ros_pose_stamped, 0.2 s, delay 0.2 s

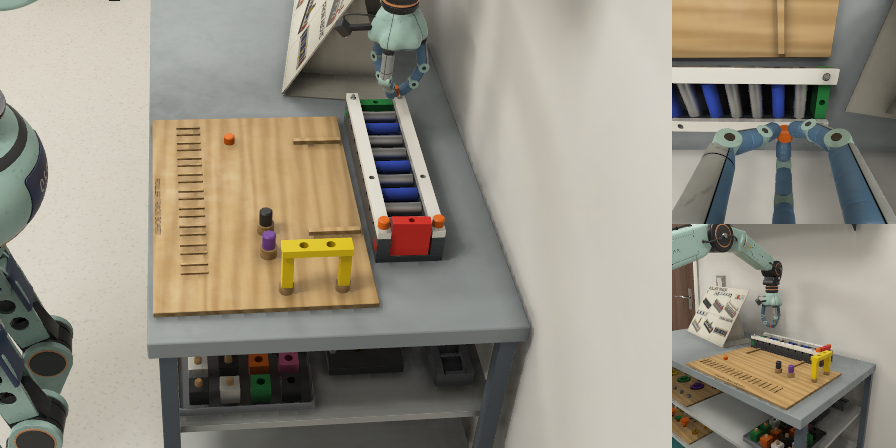R 678 83 974, 3 -1 -100, 49 87 1, 11, tips 0 -13 145, 13 7 146, -12 6 146. Base. Camera 344 -1460 1951, 13 77 -63, 99 -11 6
pose: {position: {x: 0.6782, y: 0.0831, z: 0.9740}, orientation: {x: 0.254, y: 0.967, z: 0.000, w: 0.017}}
gripper: {position: 0.0113}
thumb: {thumb_x: 0.0000, thumb_y: -0.0128, thumb_z: 0.1450}
index: {index_x: 0.0128, index_y: 0.0066, index_z: 0.1455}
middle: {middle_x: -0.0122, middle_y: 0.0064, middle_z: 0.1457}
base: {forward: 0.0000, left: 0.0000, turn_left: 0.000}

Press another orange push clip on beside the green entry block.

pose: {position: {x: 0.7020, y: 0.1361, z: 0.9599}, orientation: {x: 0.173, y: 0.985, z: 0.009, w: 0.016}}
gripper: {position: 0.0000}
thumb: {thumb_x: 0.0000, thumb_y: 0.0050, thumb_z: 0.1348}
index: {index_x: -0.0119, index_y: -0.0068, index_z: 0.1288}
middle: {middle_x: 0.0129, middle_y: -0.0074, middle_z: 0.1286}
